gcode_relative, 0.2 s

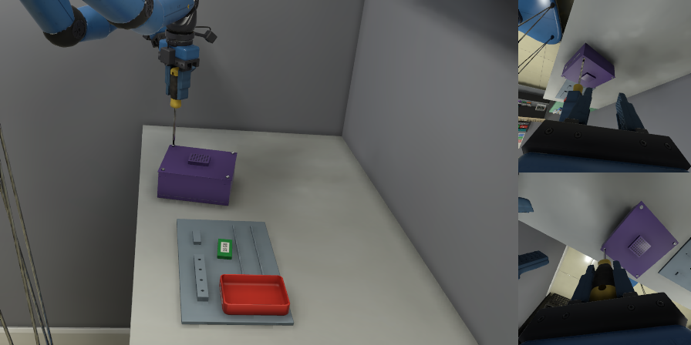R 533 241 218, 2 2 -100, 29 -96 -1, 32. L 586 331 250, 13 -59 -80, 99 8 11, 44. Base. Camera -184 -1237 735, 51 76 -40, 85 -51 11

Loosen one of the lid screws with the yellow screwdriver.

T1 G91 G1 X0.0 Y0.0 Z0.0 A0.0 B0.0 C0.0 S0.0
